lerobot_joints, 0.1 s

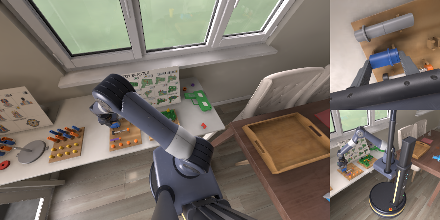R joints -50 63 68 -1 48 49, 413 418 789, 1 0 -100, 2 -100 0, 59. Torso joints 507. Base. Head -13 58. Camera 8 140 1518, 52 -12 -85, -23 -97 0
{"j1.pos": -49.9, "j2.pos": 62.6, "j3.pos": 68.5, "j4.pos": -0.5, "j5.pos": 48.2, "j6.pos": 49.3, "grip.pos": 54, "t1.pos": 507.4, "forward.pos": 0.0, "left.pos": 0.0, "turn_left.pos": 0.0, "pan.pos": -13.1, "tilt.pos": 58.0}

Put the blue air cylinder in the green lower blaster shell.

{"j1.pos": -49.9, "j2.pos": 62.5, "j3.pos": 68.5, "j4.pos": -0.5, "j5.pos": 48.3, "j6.pos": 49.3, "grip.pos": 46, "t1.pos": 507.5, "forward.pos": 0.0, "left.pos": -0.1, "turn_left.pos": 0.0, "pan.pos": -13.1, "tilt.pos": 57.9}
